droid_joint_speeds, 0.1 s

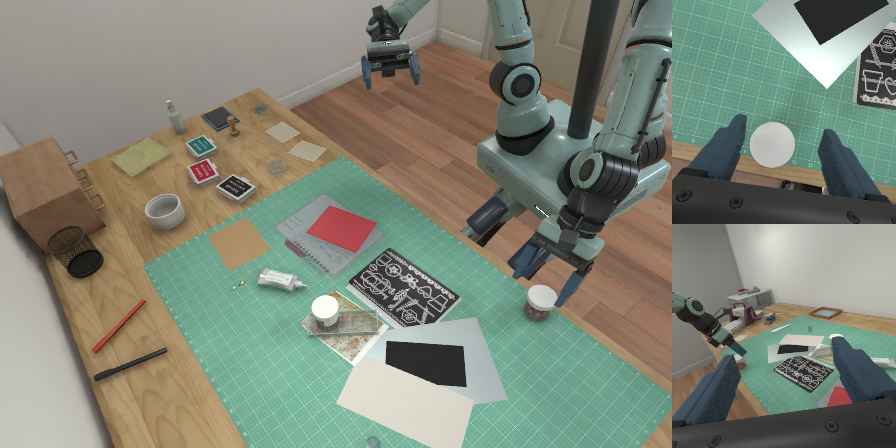R joints 18 -9 -3 119 75 79 54, 309 -156 1047, 42 90 -7, 91 -42 0, 94. L joints -99 24 -128 130 33 24 139, 286 327 846, 42 10 -90, 25 -97 1, 74. Torso joints 191. Camera 774 612 1538, -24 -65 -72, -89 44 -9

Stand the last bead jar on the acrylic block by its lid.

[0.00, 0.00, 0.00, 0.00, 0.00, 0.00, 0.00, 0.00, 0.00, 0.01, 0.00, 0.00, 0.01, 0.00, -0.01, 0.21, 0.000]
